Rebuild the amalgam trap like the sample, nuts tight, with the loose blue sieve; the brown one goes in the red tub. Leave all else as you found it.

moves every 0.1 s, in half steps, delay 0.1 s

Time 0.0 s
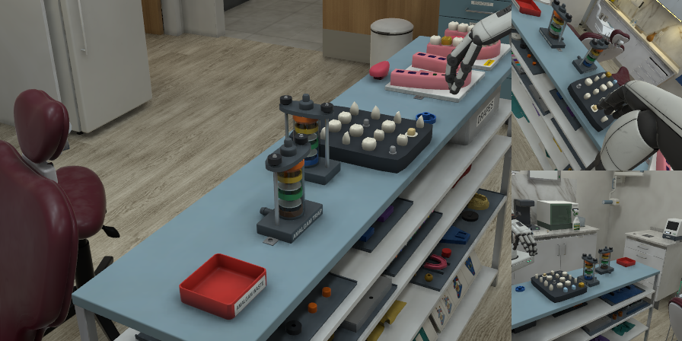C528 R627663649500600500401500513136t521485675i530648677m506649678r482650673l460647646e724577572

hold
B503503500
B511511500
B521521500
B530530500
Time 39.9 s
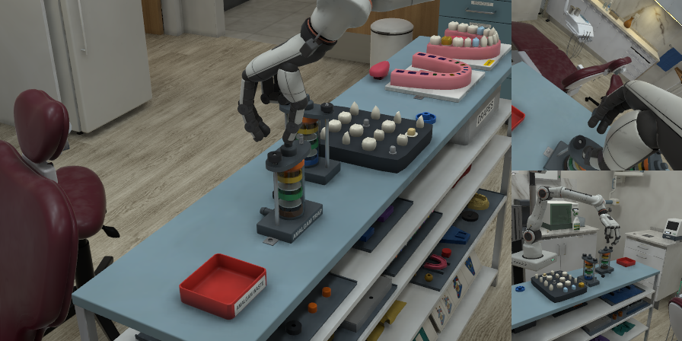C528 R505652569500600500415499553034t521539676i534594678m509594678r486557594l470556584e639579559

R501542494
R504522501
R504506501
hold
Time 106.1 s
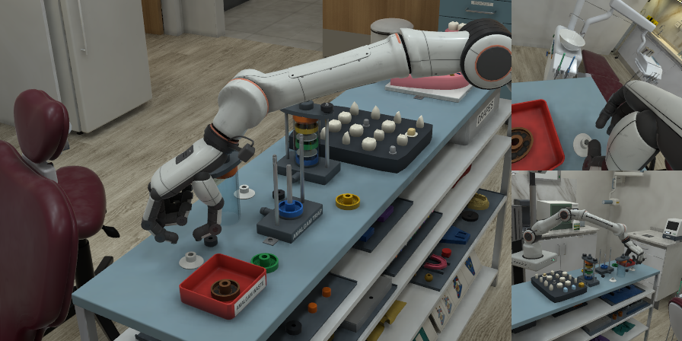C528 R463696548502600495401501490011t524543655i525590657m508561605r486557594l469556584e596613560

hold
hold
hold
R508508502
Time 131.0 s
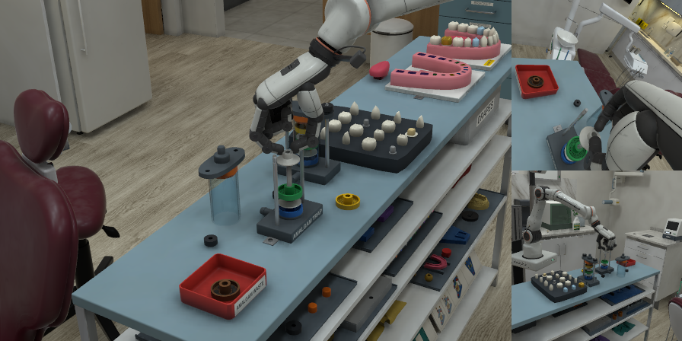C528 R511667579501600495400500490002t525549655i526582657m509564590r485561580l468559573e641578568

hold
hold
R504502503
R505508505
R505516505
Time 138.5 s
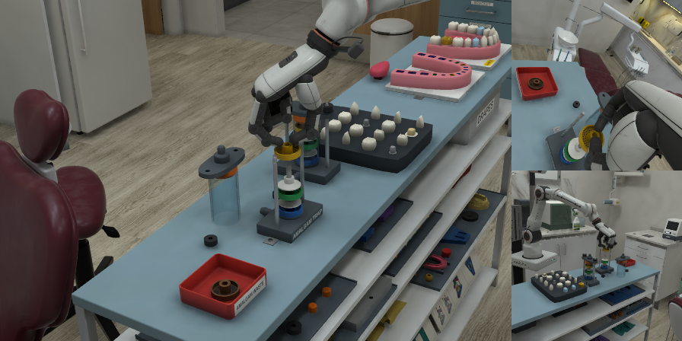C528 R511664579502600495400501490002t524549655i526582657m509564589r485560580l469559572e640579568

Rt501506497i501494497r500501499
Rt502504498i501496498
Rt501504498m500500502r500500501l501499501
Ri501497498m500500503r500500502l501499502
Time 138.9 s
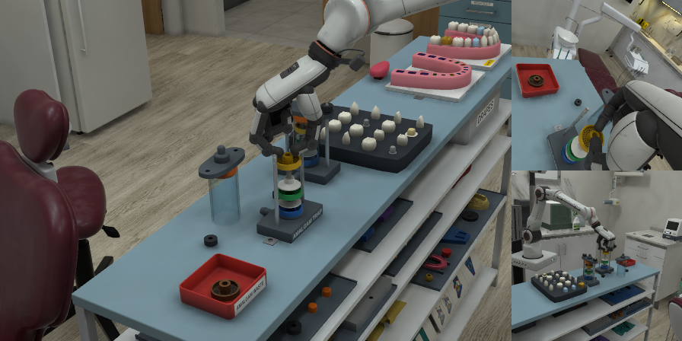C528 R511667579501600495400500490003t525549655i526582657m509564589r486561579l469559572e640579568

R504504501m500499504r500499503l501499503
R506512501
R506522501
R504528501
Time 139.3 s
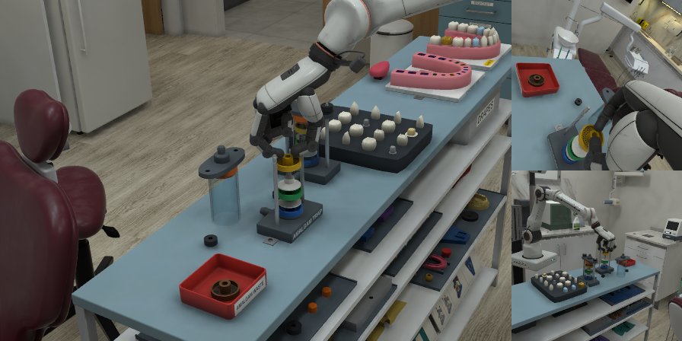C528 R511669579501600495400500490002t524549655i526582657m509563593r486559583l469558575e640579568

R502526500
R502520500
Ri500496499
R502502498l501500500
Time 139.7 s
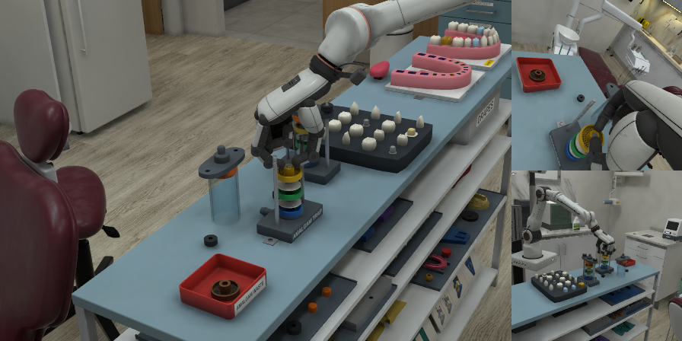C528 R511675579501600495400500490002t524549655i526582657m509563593r486559583l469558575e639579568

Rt501505498m500501499r500501499l501500499
Ri501496498m500501498r500501498
Rt501504498l500500499
R502498500t500501499i500499499m500499500r500499500l500500501
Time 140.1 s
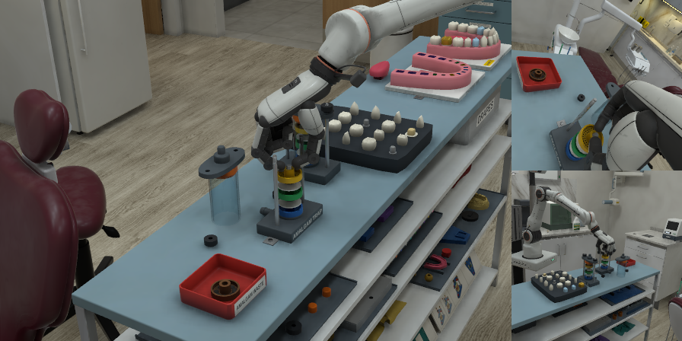C528 R511674579501600495400500490003t524549655i526582657m509564591r486560582l470558574e639579568

Rt500499500i500501500m500499502r500499501l500500501
Rt500498500i500502500
R502494500t500498500i500503500m500500501
R502478500t500495500i499506500m500500503r500499503l500500502
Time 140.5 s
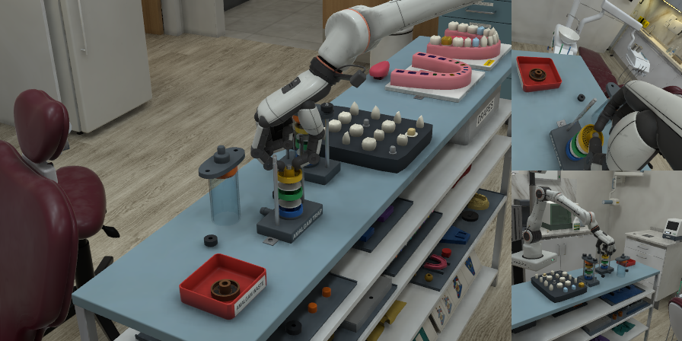C528 R511674579501600495400500490003t524548655i526582657m509563593r486559582l469558575e639579568

R504458501i499506500m500499507r500500505l500499502
R504452501t500498500m500500508r500500505l501497505
R502458500m500500508r500500505l501497505
R500476500t501500500m500499504
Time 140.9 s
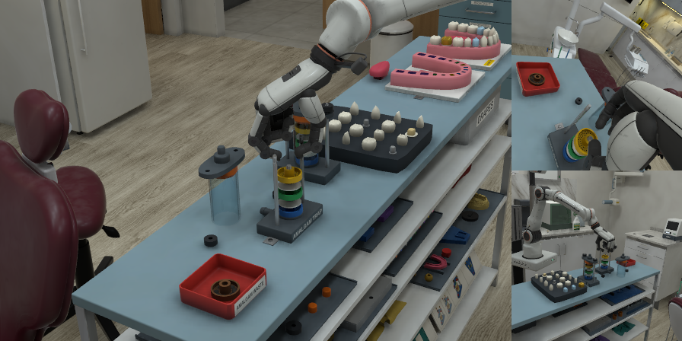C528 R511666579500600495400500490011t524544655i525589657m509562600r486559588l469556579e641578568

Rm499500503r500500503l501500502
R502498500m499500502r500500503l501500503
hold
Rr500499502
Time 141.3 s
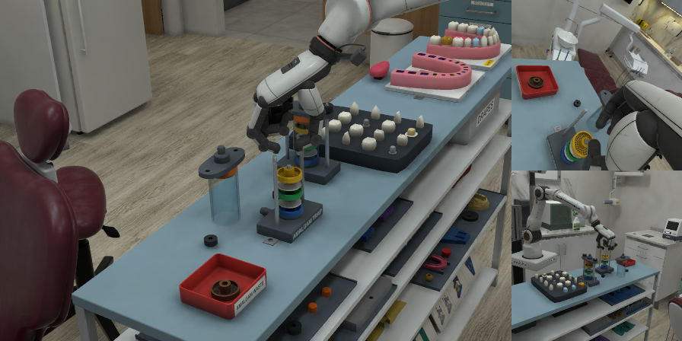C528 R511665579501600495400500490011t525543655i525590657m509562604r486559591l470555582e641578568

hold
Rt500499502i500502503m500500502l500501501
Rt500490512i498514514m500501515
Rt499469521i500533521m498520549
Rt499454519i505548516m497552566
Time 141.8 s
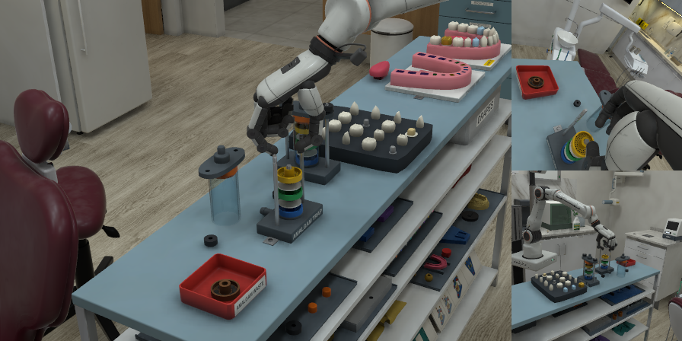C528 R511665579501600495400500490032t524532668i523606672m508563625r486558593l470556585e641578568

Rt499454508i509541505m497581553r500499501
Rt498472500i508519500m502560524
Rt498487497i505509498m503536503
Rm503515499
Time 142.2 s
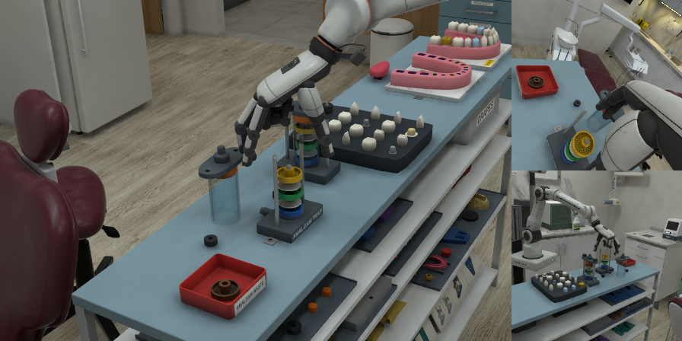C528 R511665579501600495400500490133t522487676i532645678m507638679r486557594l470556585e641578568

Rt499498499i501503499
hold
hold
R502476500t500510502i500493501m500496500
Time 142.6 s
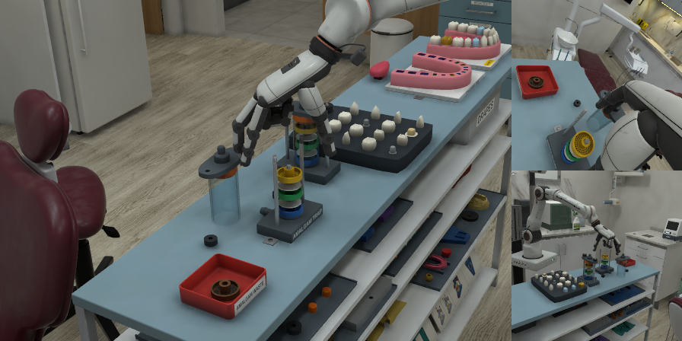C528 R511665579501600495400500490136t521484675i534649677m509649678r486557594l470556585e641578568

R500454502500502500500t500516502i500488501m500490500
R481448504502512500500t500517501i500486500m500487500
R460462508502526498500t500512500i500488500m500487500
R445482509502532498500t500511500i500488500m500487500
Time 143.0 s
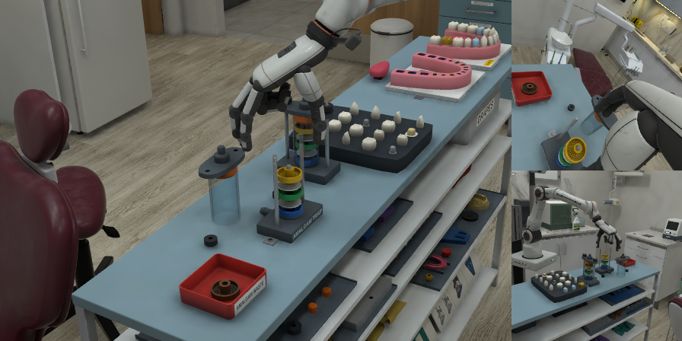C528 R507655580501600495400501500110t521503677i533633678m509636678r486557594l470556585e639579567

R443496511504534499500t500513500i500487500m500487500
R443502511504534501500t500515500i500488500m500488500
R443500511504534501500t500511500i500488500m500488500
R443500511504534501500t500503500i500495500m500488500
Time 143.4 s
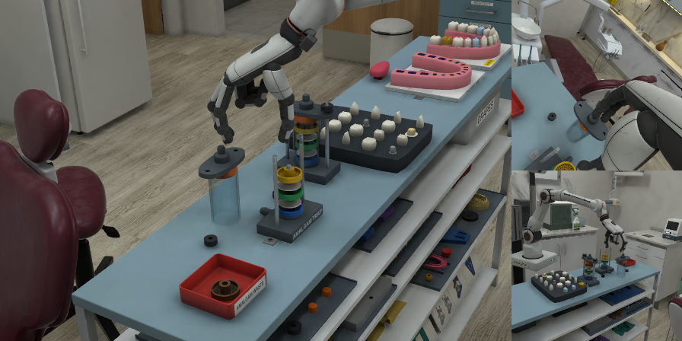C528 R493655583501600497403502526079t521519677i533617678m509620678r486557594l470556585e628584567

R443502509506534501500t500502500i500495500m500495500
R443508509506534501500t500502500i500497500m500495500
R449516510504532501500t500502500i500498500m501500500r500500499l500500499
R468528506504520501500t500501500i500499500m500498500l500499500
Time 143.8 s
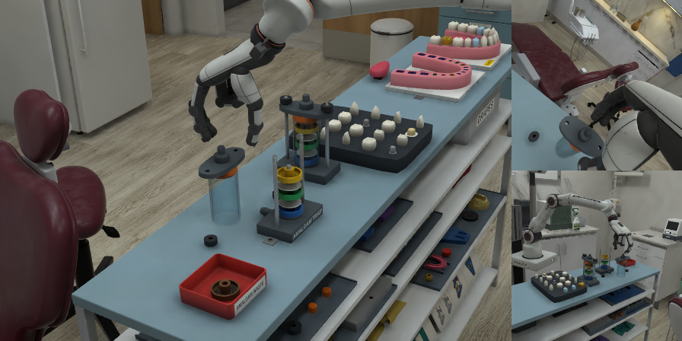C528 R482656585501600499412501547071t521520677i533612678m509613678r486557594l470556585e618590565

R487534504t500502500i500498500m500499500
R500522500502502502500t500506500i500496500m500497500r500501497l501500498
Rt500501500i501500500m500499500r499500500l501500500
R502498500t500499500i500501500
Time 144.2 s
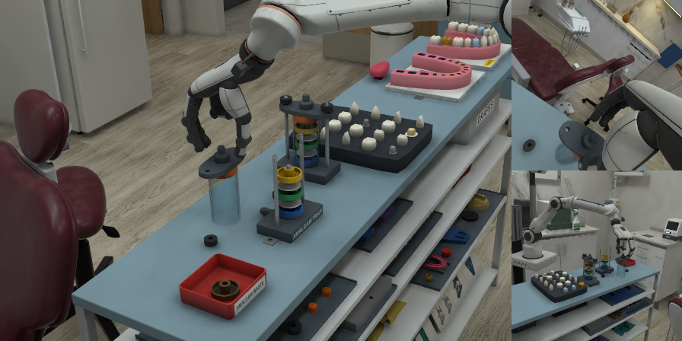C528 R479662585500600500415500553065t521524677i534610678m509611678r486557592l470555583e613594565

Rt500497500i500502500r500500502l500500501
R502502500
R504516503
R504534503
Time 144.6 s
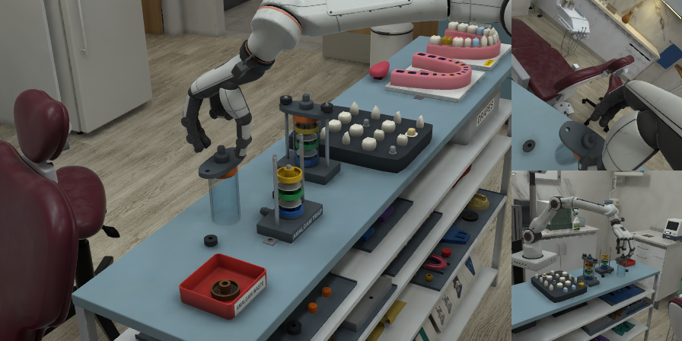C528 R479663585500600501415500553068t521522677i534611678m509611678r486557594l470555584e613594565

R502552502
R502556500500498500500
R504546501
R504530503
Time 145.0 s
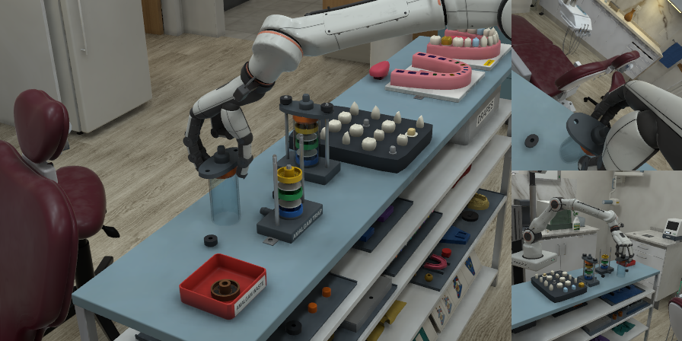C528 R479675585501600500415500552068t521522677i534611678m509611678r486557594l470555584e612595565

R502516500
R502504500
hold
hold
hold
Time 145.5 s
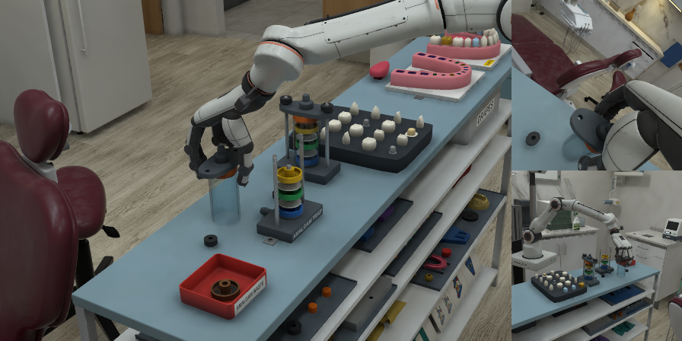C528 R479677585500600500415500552068t521522677i534611678m509611678r486557594l470555584e612595565

Rt500503500i500497500m500498500
Rt500509500i500492500m500492500
Rt500512500i500488500m500488500
Rt500501500i500498500m500498500
Rt500503499i500500499m500501500r500500499l500500499
Rt501510498i499498499m500499499r500500496l501501497
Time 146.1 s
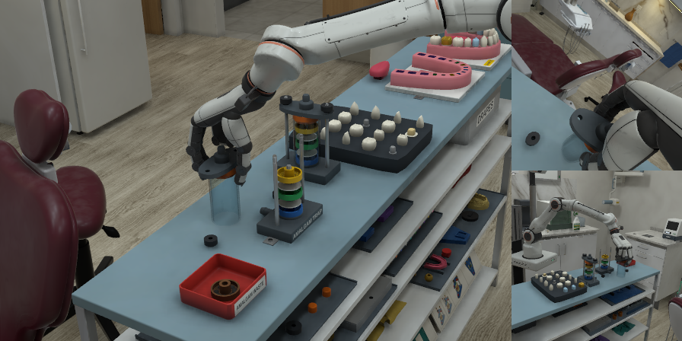C528 R479677585500600500415500552056t521527677i534604678m509605678r486557594l470555584e611595565

R502494500t501515497i499494499m500495498l501501496
R502476500m500494498r500500496l501501496
R502452500t501513498i500491499m500492498r500500496l501501496
R502424500r500500496
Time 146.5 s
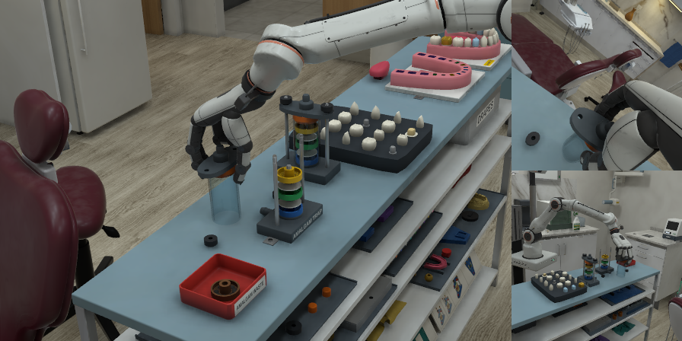C528 R479676585501600500415500552053t521531676i533605678m509605677r486557590l470556581e612595565

R506408499r500501496l500501497
R519404498i499493499r499501496l500500497
R534408495
R553418488r499501496l500501497
